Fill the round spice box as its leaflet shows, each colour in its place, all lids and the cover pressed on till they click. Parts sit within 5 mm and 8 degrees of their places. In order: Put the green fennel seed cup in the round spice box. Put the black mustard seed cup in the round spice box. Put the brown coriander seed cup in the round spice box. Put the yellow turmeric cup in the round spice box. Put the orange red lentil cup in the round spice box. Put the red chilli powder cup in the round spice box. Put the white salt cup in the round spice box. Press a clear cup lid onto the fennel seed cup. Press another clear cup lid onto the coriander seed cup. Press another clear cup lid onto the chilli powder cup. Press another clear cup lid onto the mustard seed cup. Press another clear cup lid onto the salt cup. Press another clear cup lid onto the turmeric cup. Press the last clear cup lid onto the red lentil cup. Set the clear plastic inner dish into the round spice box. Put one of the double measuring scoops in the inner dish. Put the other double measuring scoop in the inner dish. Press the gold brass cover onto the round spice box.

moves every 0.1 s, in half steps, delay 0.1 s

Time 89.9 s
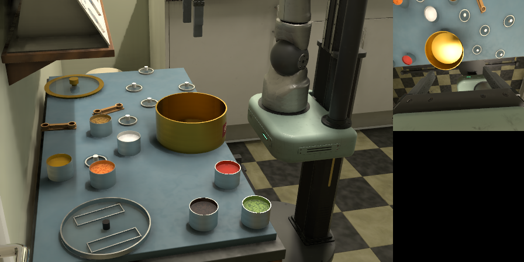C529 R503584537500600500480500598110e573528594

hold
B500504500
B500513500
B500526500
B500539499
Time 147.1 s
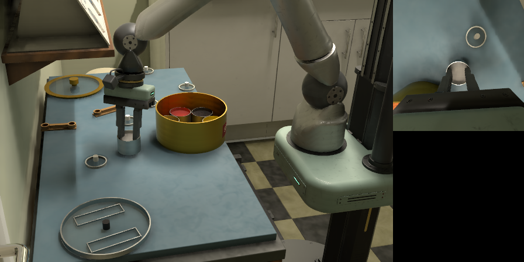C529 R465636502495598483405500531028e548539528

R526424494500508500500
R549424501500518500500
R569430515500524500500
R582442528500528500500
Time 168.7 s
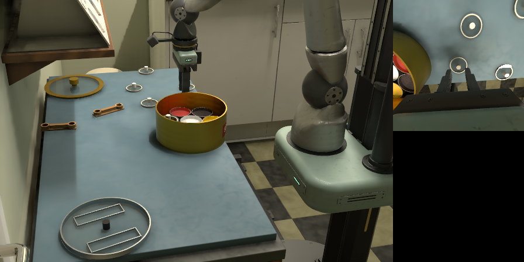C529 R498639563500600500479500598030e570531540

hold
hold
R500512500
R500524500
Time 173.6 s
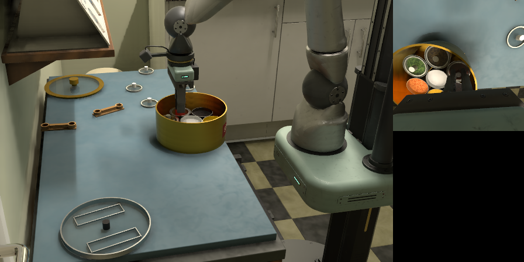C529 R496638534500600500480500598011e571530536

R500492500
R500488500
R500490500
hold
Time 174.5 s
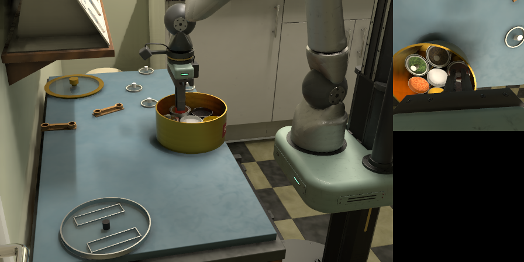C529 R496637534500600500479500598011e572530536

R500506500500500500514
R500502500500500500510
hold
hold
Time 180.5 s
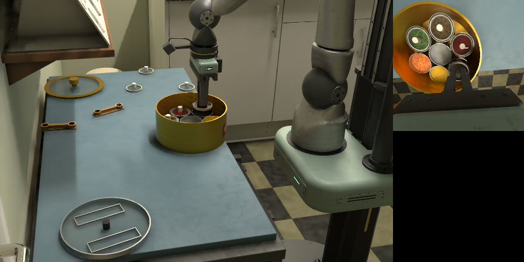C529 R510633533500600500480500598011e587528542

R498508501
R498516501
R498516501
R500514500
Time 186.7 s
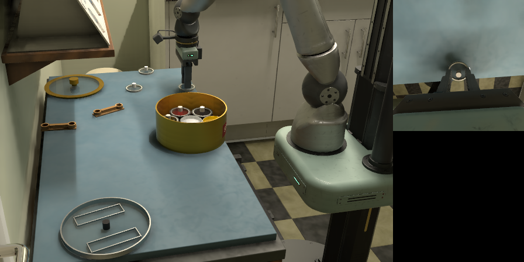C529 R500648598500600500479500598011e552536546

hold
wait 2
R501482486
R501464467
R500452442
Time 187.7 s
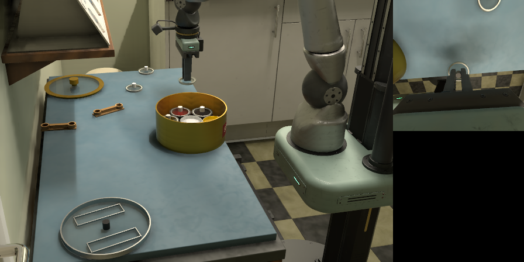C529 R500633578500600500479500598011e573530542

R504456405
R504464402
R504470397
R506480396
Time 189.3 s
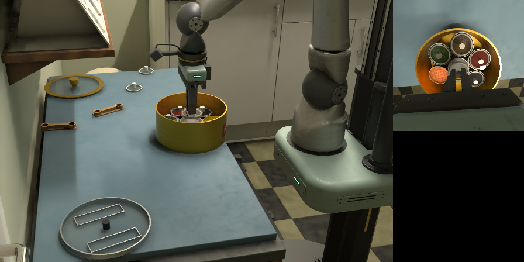C529 R503633521500600500479500598011e579529537

R498518501
R497516499
R500512500
R500514500
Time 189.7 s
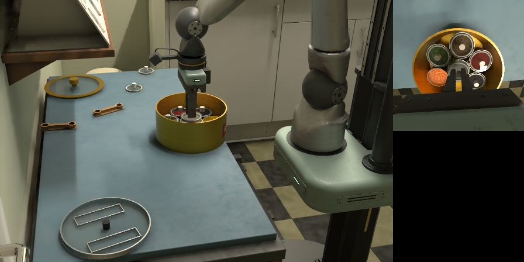C529 R502636521500600500479500598011e578529536

R500514500
R500514500
R500512500
hold
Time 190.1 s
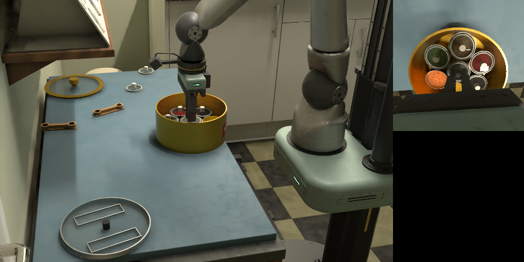C529 R502638521500600500479500598011e576529535

hold
R500506500
R500500500
R500492500
R500486500
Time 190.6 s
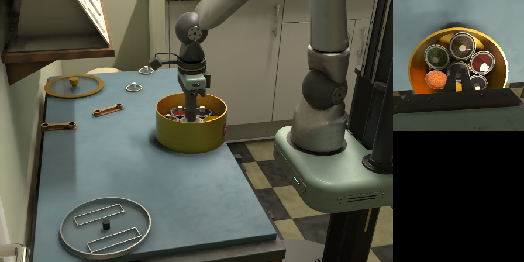C529 R502638521500600500479500598011e577529536

hold
hold
hold
R500504500
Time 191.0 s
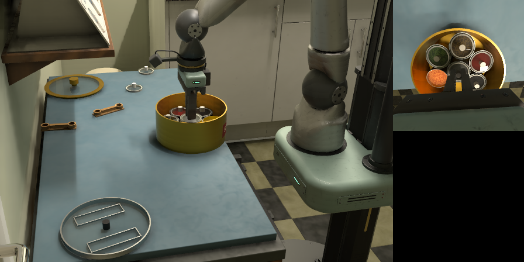C529 R502636521500600500479500598011e577529536

R500508500
R500508500
R500506500500500500515
R500502500500500500510
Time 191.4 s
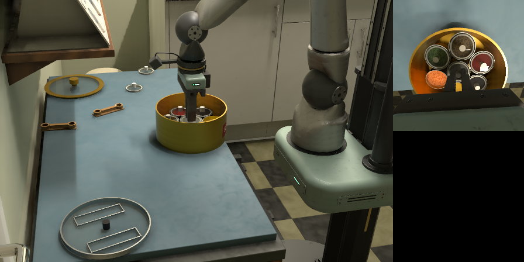C529 R502638521500600500479500598012e576529535

hold
hold
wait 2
R499480505
R494458513
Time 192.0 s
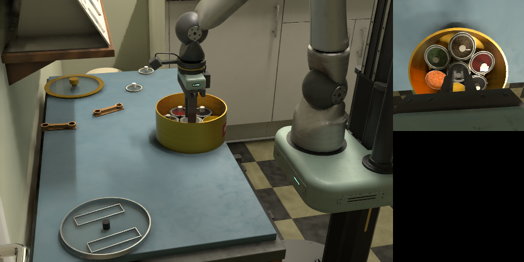C529 R502638521500600500479500598021e577529536

R480446533
R465446554
R457460572
R453478582500500500509
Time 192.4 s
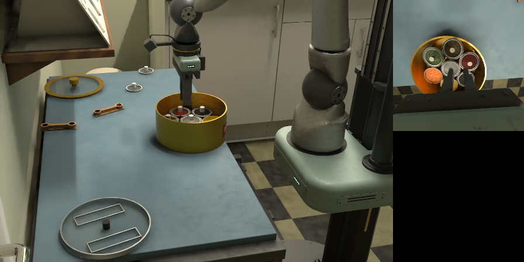C529 R497626530500600500479500598021e578529538

R449494586
R447504587
R447512587
R449516586e432518492
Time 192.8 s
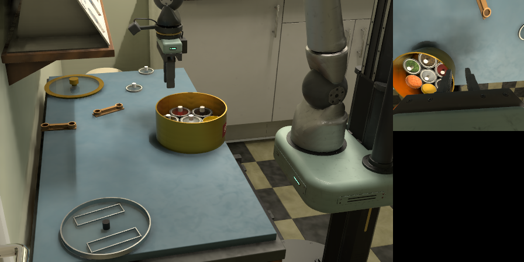C529 R485625550500600499479501598030e566532537

R449520586e430522495
R450522584
R451526585
R450528584
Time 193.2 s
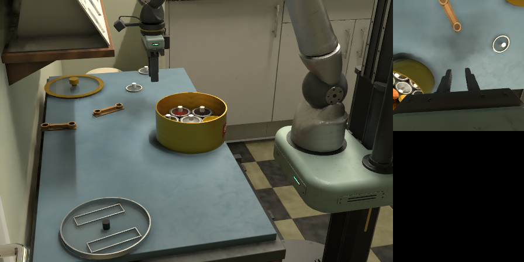C529 R474630569500600499479501598030e549538538

R451530583
R456530578
R461528567
R468524556
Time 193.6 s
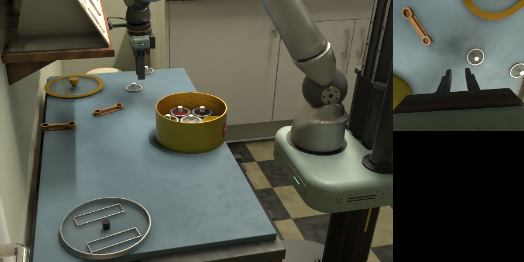C529 R464636587500600499479501598030e535546545

R479516538
R488510523
R494504510
hold
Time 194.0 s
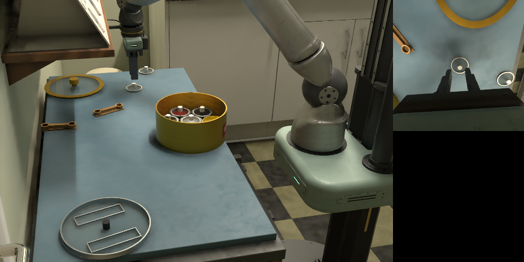C529 R459640595500600500479500598030e530550548

R500500500
hold
R500502500
R500512500
R499522498
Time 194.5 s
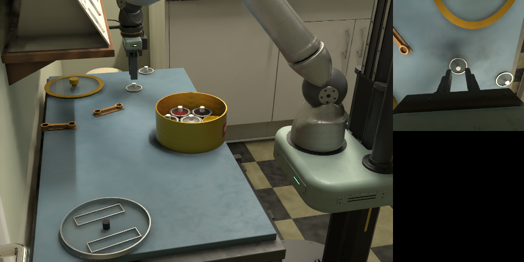C529 R459640595500600500479500598030e530550548

R499528498
R500528500
R501522502
R500514500
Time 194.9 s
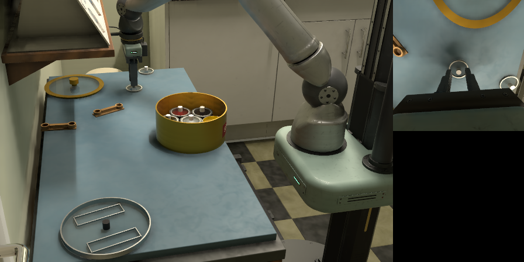C529 R459646595500600500479500598030e528552549

R500508500
R500506500
hold
hold
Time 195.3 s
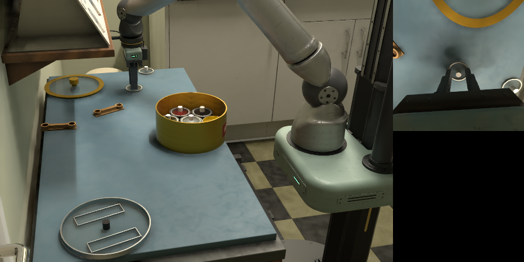C529 R459648595500600500479500598030e528552549

R500500500500500500470
hold
hold
hold
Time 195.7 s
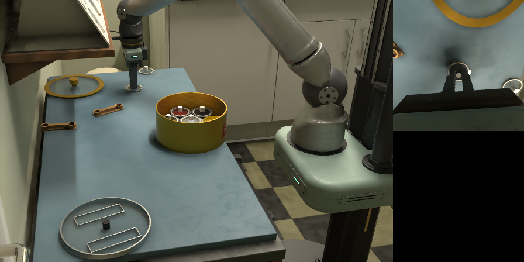C529 R459648595500600500479500598011e528552549

hold
hold
R507484489
R517468474
R531456454
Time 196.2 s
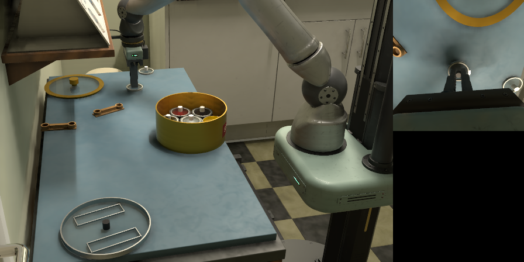C529 R461644592500600500479500598010e531549547

R540452439
R550450431
R553454429
R557458428
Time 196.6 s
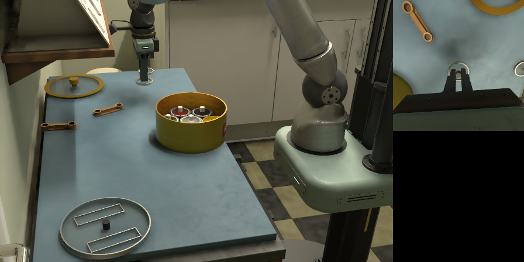C529 R471634577499600500479500598010e546539540

R559462427
R559466427
R559470427
R562474428
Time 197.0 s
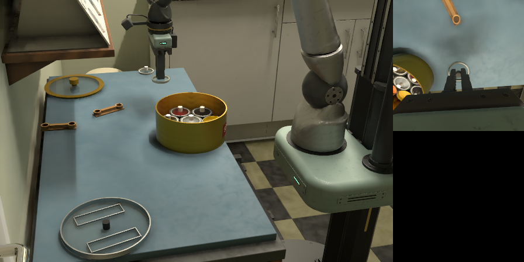C529 R485626561499600500479500598010e565532538

R564478427
R564484424
R563488423
R563496423
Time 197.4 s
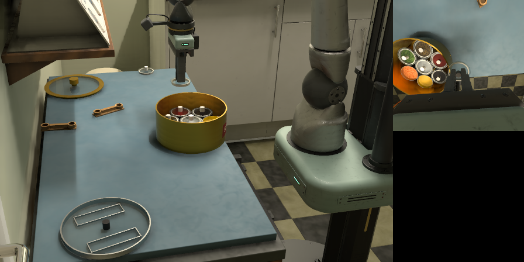C529 R499622544499600500479500598010e583528541

R563506423
R558518426
R554526430
R542532442
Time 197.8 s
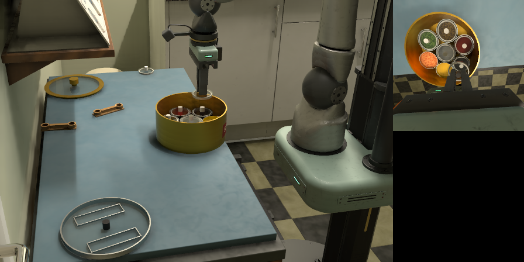C529 R512626528500600500479500598010e593528544

R530534457
R517530474
R507524489
R501512497500500500500
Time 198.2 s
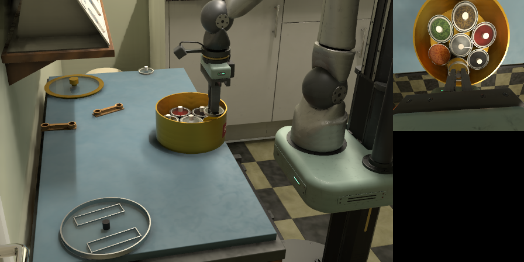C529 R517632521500600500479500598010e592528543

R500504500
hold
R500500500
R500500500
R500508500
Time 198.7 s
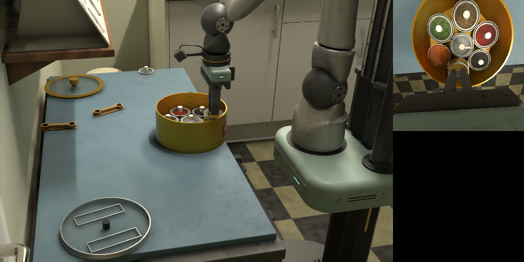C529 R517633521500600500479500598010e592528543

R500516500
R500516500
R500514500
R500514500
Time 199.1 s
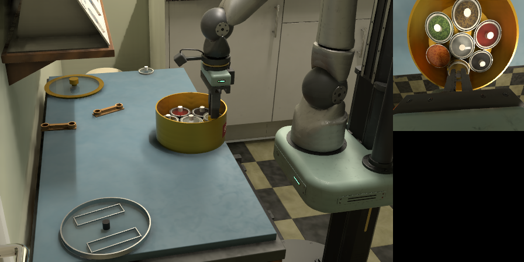C529 R517636521500600500479500598010e590528542

R498514501
R500512500
R500512500
R500510500
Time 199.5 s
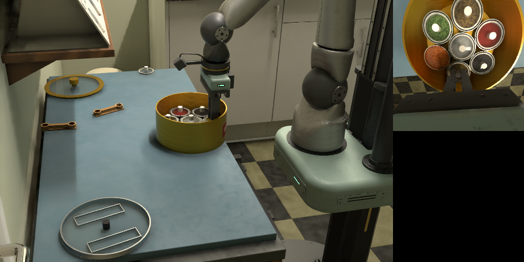C529 R517638521500600500479500598010e588528541

hold
R500506500
R500498500
R500492500
R500486500
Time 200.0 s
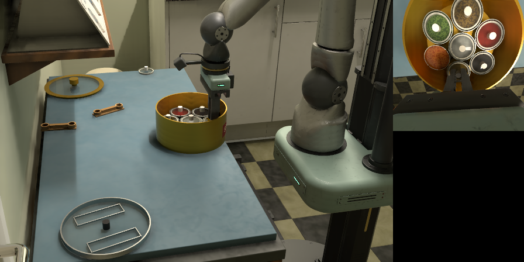C529 R517638521500600500479500598010e589528542

hold
R500496500
hold
hold
R500504500
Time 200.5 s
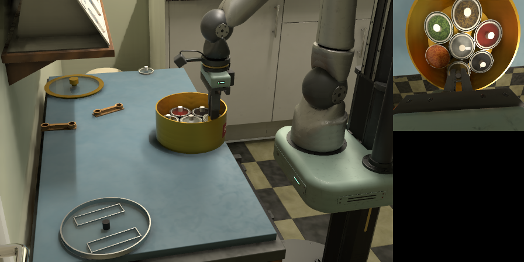C529 R517636521500600500479500598010e590528542

R500510500
R500510500
R500506500500500500515
R500502500500500500510
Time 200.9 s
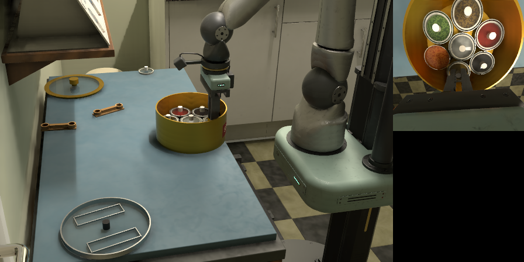C529 R517638521500600500479500598021e588528542

hold
hold
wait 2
R498478504
R491456512
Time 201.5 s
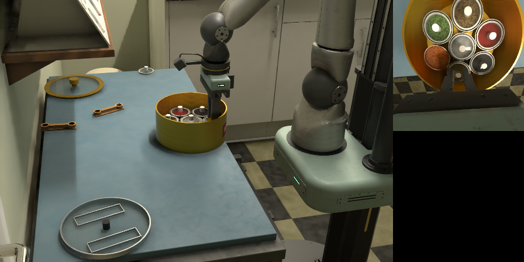C529 R516636521500600500479500598020e589528542

R479448536
R469448558
R461458575
R458474586500500500509
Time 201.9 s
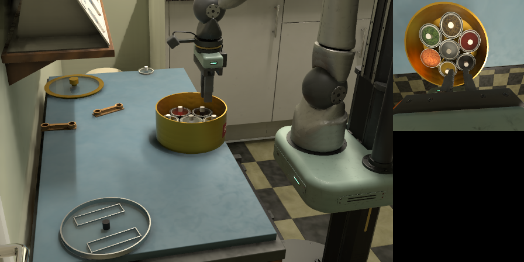C529 R510625533500600500479500598020e591528544

R457488591
R458494593
R457500591
R458504593
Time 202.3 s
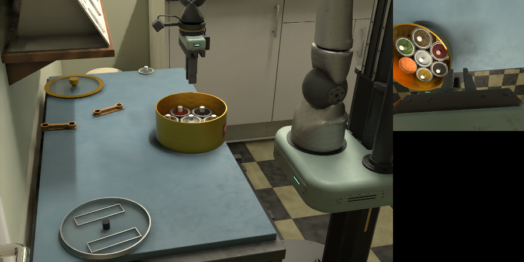C529 R500623554500600499479501598020e582528542

R458508593
R459512592
R459514592e425518491
R459516592e421522496
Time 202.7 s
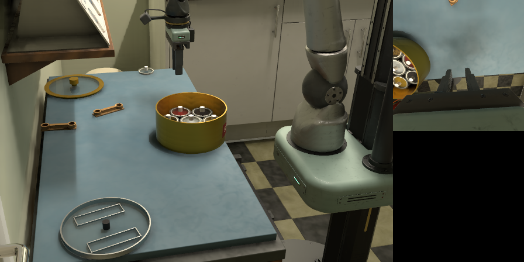C529 R491626575500600499479501598029e566531540

R458516590
R460518594
R459520592
R458522590
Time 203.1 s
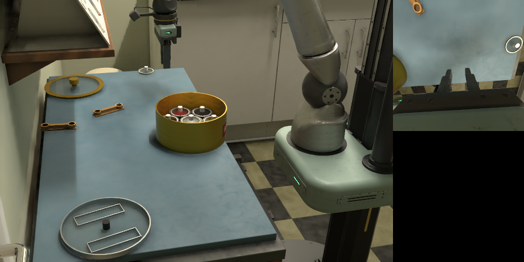C529 R482630595500600499479501598029e548538544

R458522590
R461524591
R463524590
R462524585
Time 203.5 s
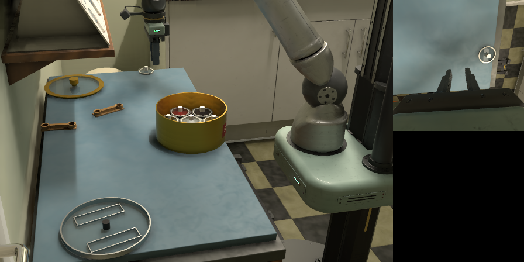C529 R473635616500600499479501598029e534549555

R467522573
R473518560
R481512542
R488510526
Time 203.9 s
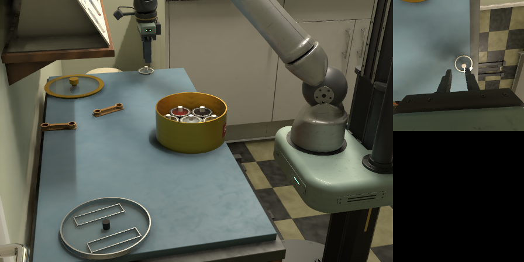C529 R467639629500600499479501598029e526558565

R493504511
hold
hold
R500500500
